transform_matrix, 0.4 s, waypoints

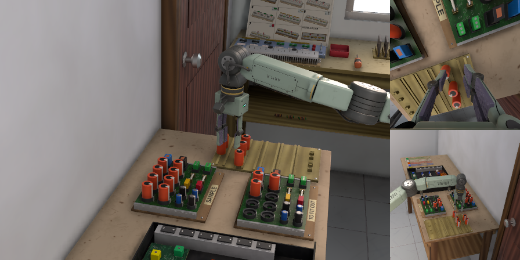R 802 -313 83, -1 0 -100, 51 -86 0, 38. Base. Camera 1545 939 809, -40 -81 -43, -90 44 3
matrix: 0.863 0.505 -0.006 0.802 0.505 -0.863 -0.001 -0.313 -0.006 -0.003 -1.000 0.083; gripper: 0.038
base: 0.000 0.000 0.000

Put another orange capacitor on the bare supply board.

matrix: 0.846 0.532 0.004 0.792 0.532 -0.846 0.003 -0.377 0.004 0.000 -1.000 0.077
